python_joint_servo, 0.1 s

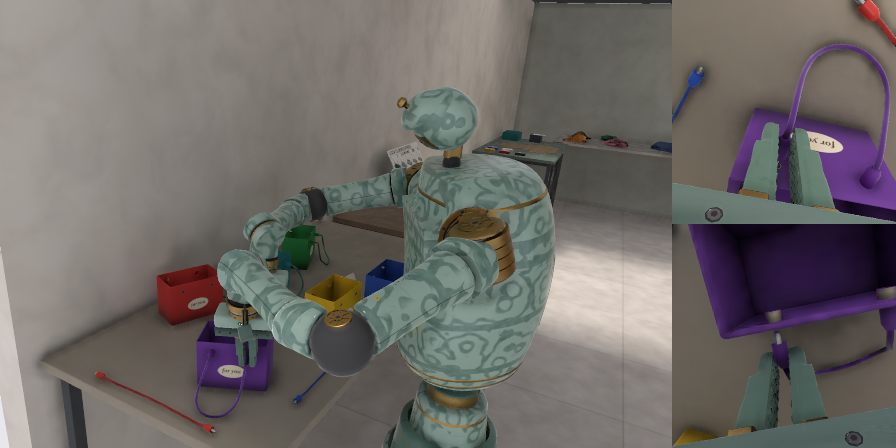R joints 82 15 -83 91 -135 101 136, 474 8 98, 0 16 -99, 100 -5 -1, 11. L joints 79 41 -79 101 -131 102 113, 484 161 99, -2 -15 -99, 100 -8 -1, 11. Torso joints 304. Base. Camera 367 1050 688, -5 -95 -31, -100 3 6
right.servo_j([1.424, 0.263, -1.448, 1.592, -2.363, 1.765, 2.377])
right.gripper.move(0.011)
left.servo_j([1.379, 0.710, -1.372, 1.768, -2.286, 1.784, 1.965])
left.gripper.move(0.011)
torso.move(0.304)
base.move(0.000, 0.000, 0.000)

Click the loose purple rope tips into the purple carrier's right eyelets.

right.servo_j([1.419, 0.264, -1.445, 1.597, -2.369, 1.755, 2.384])
right.gripper.move(0.000)
left.servo_j([1.382, 0.706, -1.375, 1.780, -2.301, 1.787, 1.989])
left.gripper.move(0.000)
